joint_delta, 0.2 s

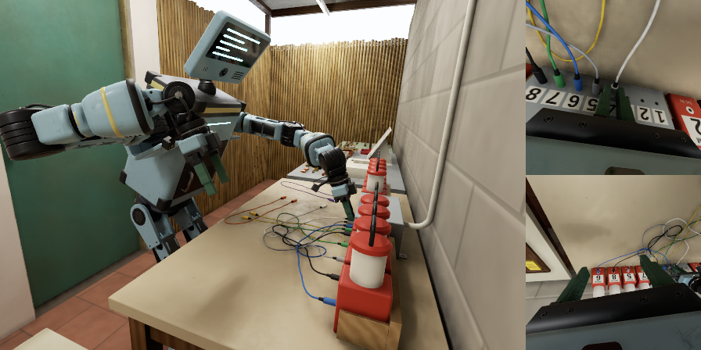R joints 140 94 -98 133 90 -82 25, 392 -394 230, 40 10 -91, -25 97 0, 90. L joints 107 0 -96 52 68 -67 58, 676 1 51, 40 0 -92, 0 100 1, 11. Torso joints 426. Base. Camera 728 -930 413, -37 90 -25, 92 39 3

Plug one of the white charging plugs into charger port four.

R498497498496499502499500 L499491500475492516491489 B500500500
